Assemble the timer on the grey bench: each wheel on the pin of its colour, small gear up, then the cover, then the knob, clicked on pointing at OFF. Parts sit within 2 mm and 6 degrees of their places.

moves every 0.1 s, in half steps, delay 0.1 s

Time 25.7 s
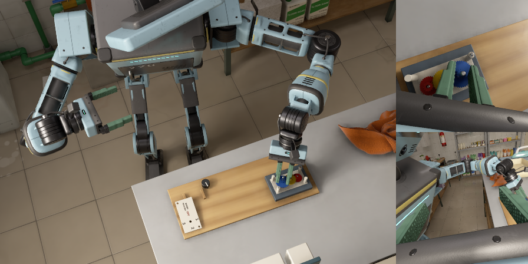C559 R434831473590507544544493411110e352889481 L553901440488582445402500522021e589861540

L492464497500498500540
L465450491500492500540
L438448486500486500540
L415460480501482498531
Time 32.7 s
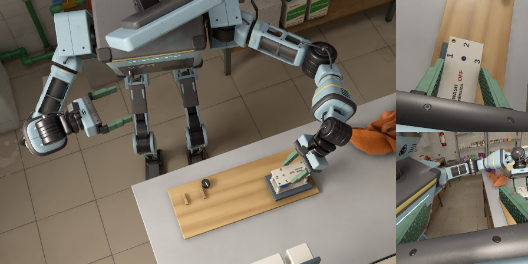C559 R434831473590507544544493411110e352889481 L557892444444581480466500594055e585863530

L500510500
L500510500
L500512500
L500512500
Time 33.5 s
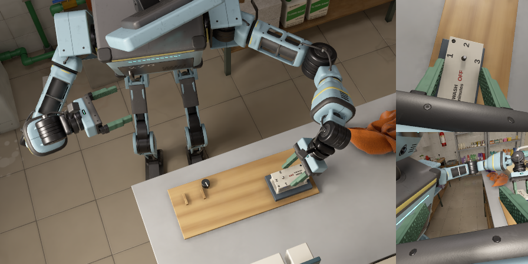C559 R434831473590507544544493411110e352889481 L557896443444581480466500594055e585864530

hold
hold
hold
L500500500
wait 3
L501500498500500500510
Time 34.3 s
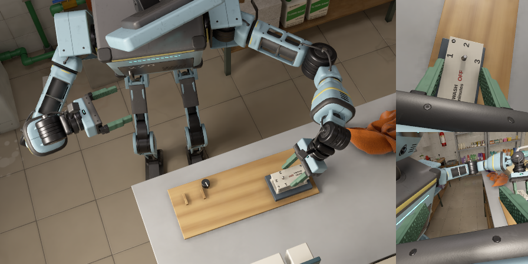C559 R434831473590507544544493411110e352889481 L557897443444581480466500594055e585865530

L501500498500500500508
L500500500
hold
L500494500
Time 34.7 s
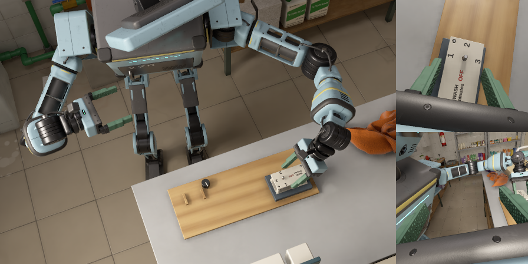C559 R434831473590507544544493411110e352889481 L557897443444581480466500594063e585865530

L500476500
L492460502500496500500
L472454503500488500500
L453462505500476500473
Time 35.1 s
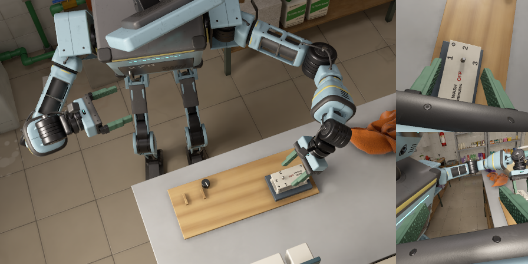C559 R434831473590507544544493411110e352889481 L556892443445581479465500594063e585863530

L442476508500468500500
L436490511500464500500
L434500510500462500500
L432502508502462501500
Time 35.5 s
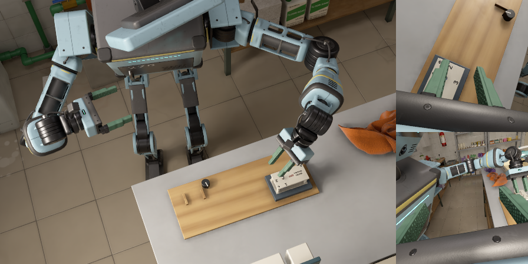C559 R434831473590507544544493411110e352889481 L544887445451581468445500584036e587862535

L432504508502462501500
L432506508500460500500
L435510508502460501500
L434510507502462501500e486496467
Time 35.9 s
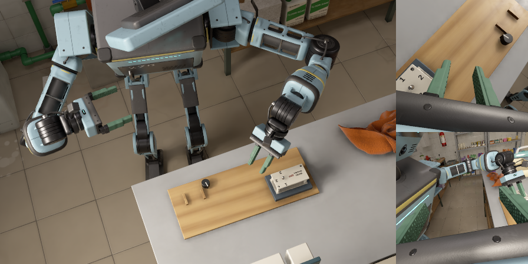C559 R434831473590507544544493411110e352889481 L529888447463581455423501564036e587861535

L435512508502462501500
L435514508502460501500
L435516508503460499500
L436516506501462498500
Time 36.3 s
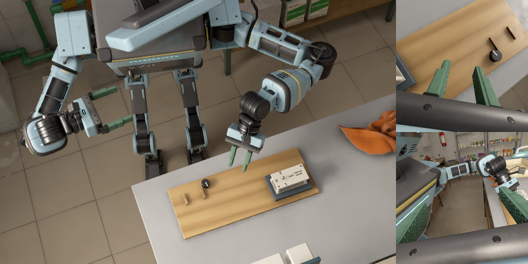C559 R434831473590507544544493411110e352889481 L515891448478582447408500538036e583862527

L437518505500462500500
L436522503502460501500
L438526503502462501500e433510427
L447526501502468501500
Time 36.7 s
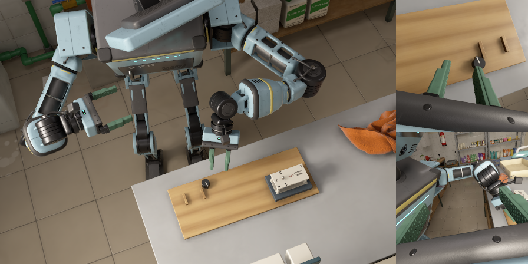C559 R434831473590507544544493411110e352889481 L501895449495582443400500510036e572865511

L462524497502480501500
L477522495
L491512496500498500500
hold
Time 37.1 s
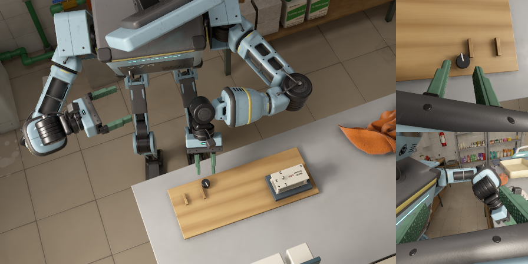C559 R434831473590507544544493411110e352889481 L492900448503583444400500494036e562867502

hold
L502508494500508500500
L500516488501518498500
L501524484501526498500
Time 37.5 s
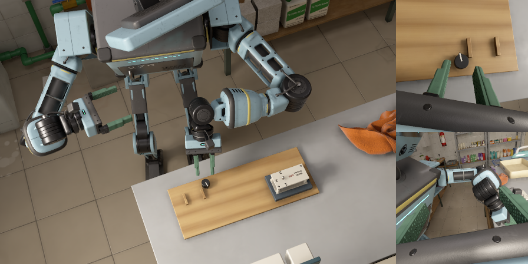C559 R434831473590507544544493411110e352889481 L491901448502582443400500495036e562868502

L500528481500528500500
L500528481500520500500
L498524484
L497514491
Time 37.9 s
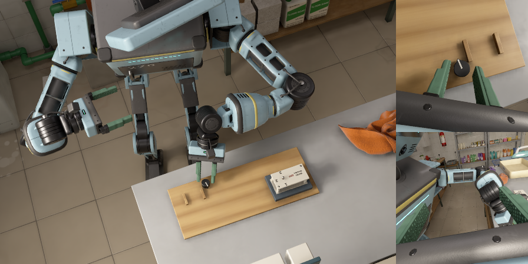C559 R434831473590507544544493411110e352889481 L492907444493583444401501513036e565870505

hold
hold
hold
L502500501500500500478
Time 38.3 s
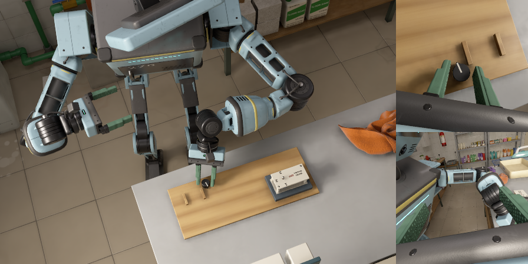C559 R434831473590507544544493411110e352889481 L491909443493583444401501514036e564871505

hold
L500500500
hold
L500490500
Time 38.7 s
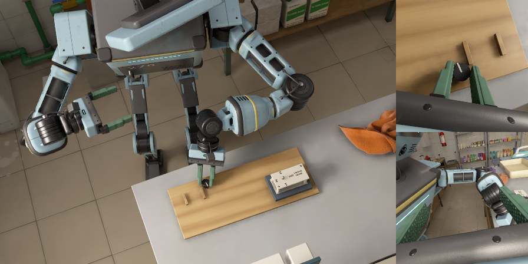C559 R434831473590507544544493411110e352889481 L492909443493583444401501514026e565871505

L503474499
L516460498500490500500
L533456497500476500500e506472499
L544460498500466500500e507472500
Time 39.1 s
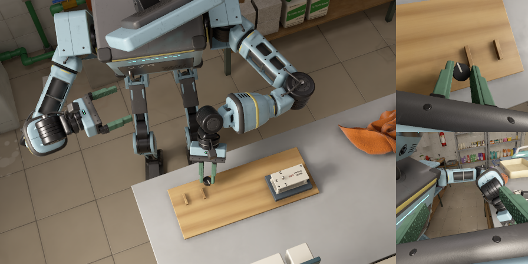C559 R434831473590507544544493411110e352889481 L494902442496583444400500508026e565869504

L550468497500462500500
L553472496500462500500
L554476497500462500500
L554478497500462500500
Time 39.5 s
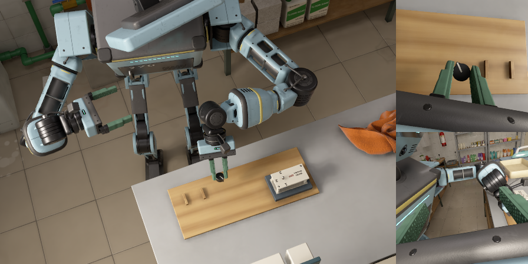C559 R434831473590507544544493411110e352889481 L505895442511583445402500480026e566864505

L554480497500462500500
L555482496500462500500
L557484497499462497500
L556484498499462497500e503486502
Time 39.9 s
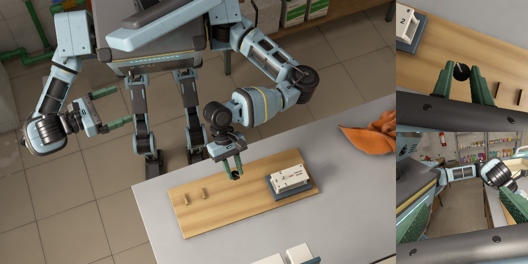C559 R434831473590507544544493411110e352889481 L517891442526583450412500453026e568862506

L556486498500462500500e505472503
L556486498500462500500e508460505
L556488498500462500500e509454508
L558488499500462500500e508454510
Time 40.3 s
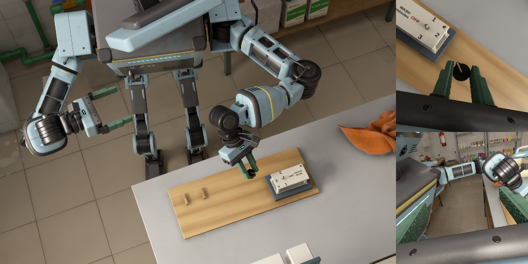C559 R434831473590507544544493411110e352889481 L530888441540582460430500429026e569857507

L558490499500464500500e503458507
L558494499500464500500e501460506
L559494498500462500500e501464506
Re500498500 L556496498500464500500e499472504
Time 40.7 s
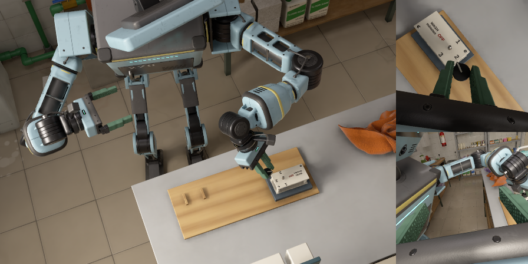C559 R434831473590507544544493411110e352889481 L542886441549583473453500412026e570847509

Re500500500 L558504499501468498500e501478506
L548512500501478498500e502492504
L527522499500488500500e503506502
L510522499
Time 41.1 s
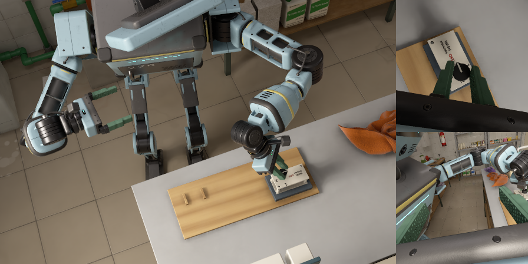C559 R434831473590507544544493411110e352889481 L553887441554583484472500404026e571843510

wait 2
L500500500
hold
L499502502
L499506504499500502500
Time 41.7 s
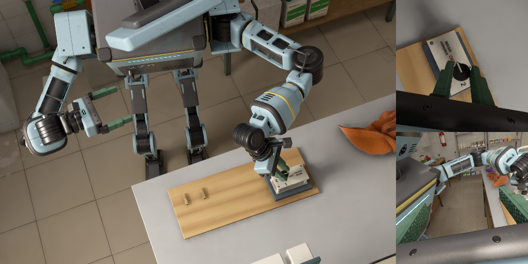C559 R434831473590507544544493411110e352889481 L554890441554583485473500404026e571844510

L499508504499498502500
L501510503
L500510500
L500510500
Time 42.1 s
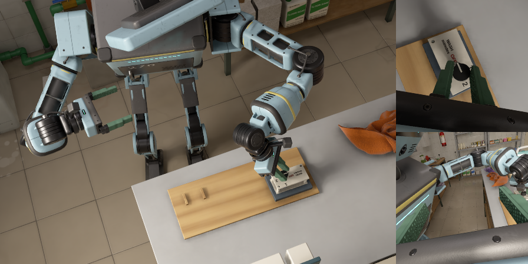C559 R434831473590507544544493411110e352889481 L554891442554583484473499404026e572845510

L500510500
L500510500
L500508500
L500508500
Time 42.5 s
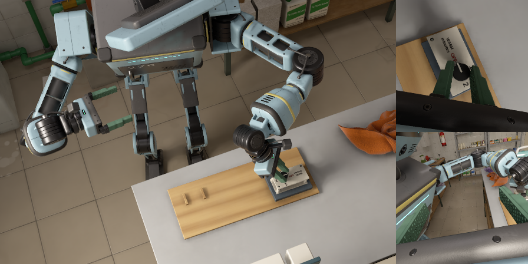C559 R434831473590507544544493411110e352889481 L554893442554583484473499404026e572846510

L500508500
hold
hold
L500514500
L500520500
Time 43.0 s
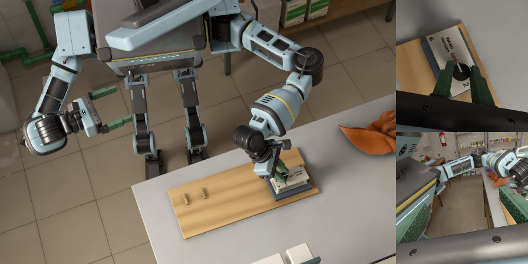C559 R434831473590507544544493411110e352889481 L554894442554583484474499404026e572846510

L500526500
L500532500
L500538500
L499542502
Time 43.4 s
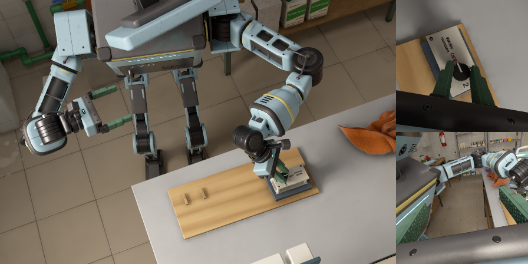C559 R433831474590507544544493411110e352889481 L554894442555582483474498403026e571846510

hold
hold
L502534501
hold
L502532501
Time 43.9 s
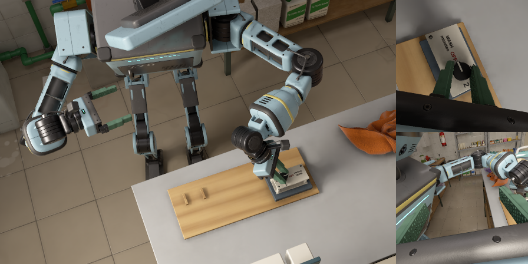C559 R433831474590507544544493411110e352889481 L554895442556581483474498404026e571847510

L500520500
L500508500
L500502500
L500498500
L500496500
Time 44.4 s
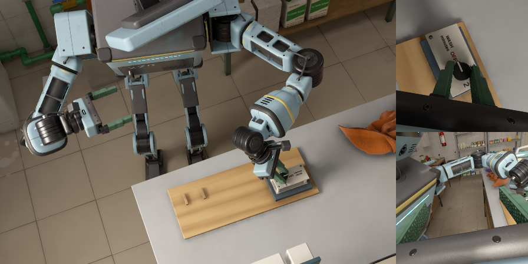C559 R434831473590507544544493411110e352889481 L554895442554582484474499404026e572847510

hold
hold
L500500500
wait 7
L500500500500500500510
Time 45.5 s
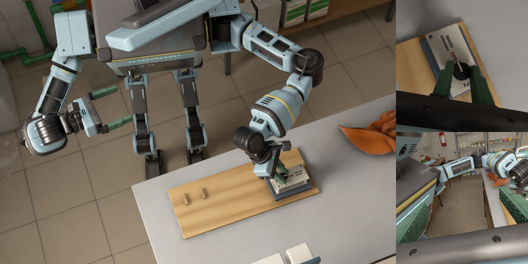C559 R434831473590507544544493411110e352889481 L554895442554583484473499404026e572847510

L500500500500500500508
hold
hold
L500496500
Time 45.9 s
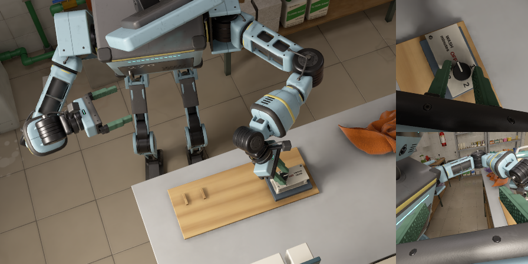C559 R434831473590507544544493411110e352889481 L554895442554583484473499404034e572847510

L497482501
L491462503
L468440508e488460497
L445426514e473430490
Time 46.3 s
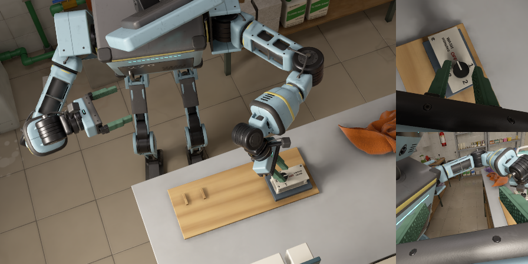C559 R434831473590507544544493411110e352889481 L552889442554583484473499404034e571845510

L433426518e465414491
L435434520e459416493
L450452515e466436497
L470472509500500500500e479466499
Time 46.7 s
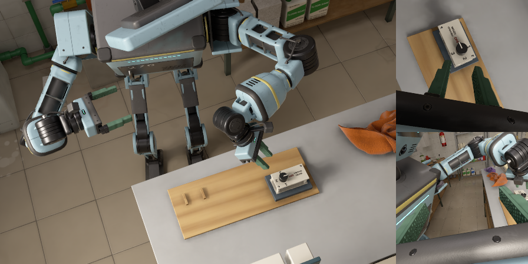C559 R434831473590507544544493411110e352889481 L538874446554583484473499404034e564828508

L488490504
hold
hold
hold
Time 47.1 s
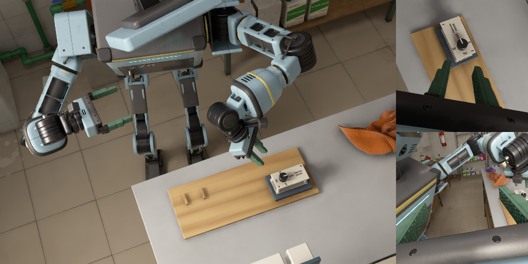C559 R434831473590507544544493411110e352889481 L536872447554583484473499404034e562824508

hold
hold
hold
hold
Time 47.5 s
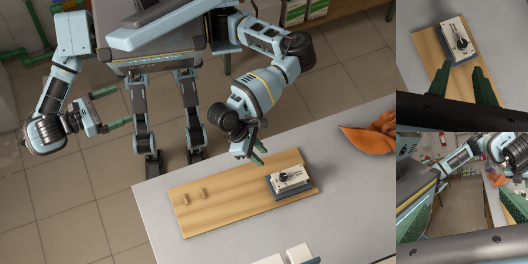C559 R434831473590507544544493411110e352889481 L536872447554583484473499404034e562824508

hold
hold
hold
hold
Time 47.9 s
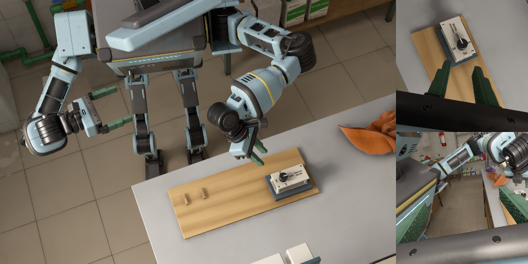C559 R434831473590507544544493411110e352889481 L536872447554583484473499404034e562824508

done
